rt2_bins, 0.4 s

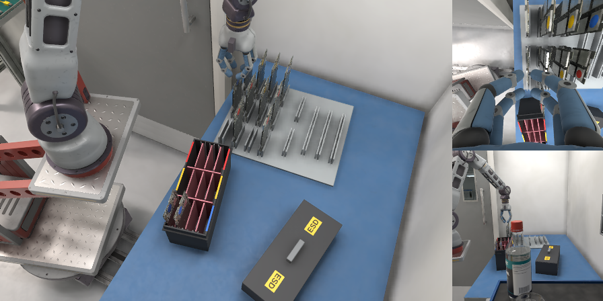R 685 261 205, 0 0 -100, 97 -22 0, 10, tips 18 -13 147, 18 13 146, -18 13 147, -18 -13 147. Base. Camera 763 -469 916, -8 54 -84, 99 14 0

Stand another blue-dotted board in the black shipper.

0 130 136 118 127 126 126 236 128 128 128 128 128 128 128 128 128 128 128 128 128 128 128
